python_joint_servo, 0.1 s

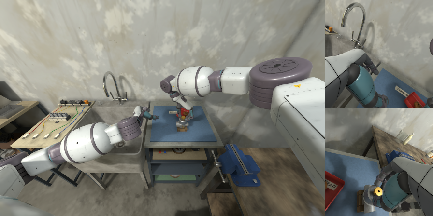R joints 112 6 -115 71 -82 105 -11, 731 3 142, -1 1 -100, -31 -95 -1, 27, tips 21 34 153, 34 81 154, 9 83 155. L joints 42 55 -44 133 1 -76 136, 655 204 191, 67 -49 -57, -59 -81 1, 45, tips 21 -13 153, 21 -103 155, 9 -55 92. Torso joints 527. Camera 163 19 655, 76 18 -62, 23 -97 0
right.servo_j([1.953, 0.103, -2.013, 1.235, -1.424, 1.832, -0.200])
right.gripper.move(0.027)
right.move_thumb(0.021, 0.034, 0.153)
right.move_index(0.034, 0.081, 0.154)
right.move_middle(0.009, 0.083, 0.155)
left.servo_j([0.733, 0.962, -0.771, 2.325, 0.020, -1.325, 2.376])
left.gripper.move(0.045)
left.move_thumb(0.021, -0.013, 0.153)
left.move_index(0.021, -0.103, 0.155)
left.move_middle(0.009, -0.055, 0.092)
torso.move(0.527)

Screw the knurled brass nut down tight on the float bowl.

right.servo_j([2.009, 0.149, -2.056, 1.428, -1.628, 1.710, -0.486])
right.gripper.move(0.028)
right.move_index(0.034, 0.082, 0.154)
left.servo_j([0.734, 0.960, -0.771, 2.326, 0.019, -1.327, 2.375])
left.gripper.move(0.044)
left.move_thumb(0.021, -0.014, 0.153)
